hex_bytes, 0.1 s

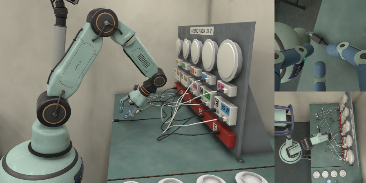R -79 404 980, -65 75 14, 73 67 -16, 24, tips 0 -20 147, 17 10 146, -17 10 146. Base. Camera 1252, -1 29 96, 100 4 0

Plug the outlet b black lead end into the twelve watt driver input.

7FF7EB83C8087EA7ECD47800800800800800800800800800800800800
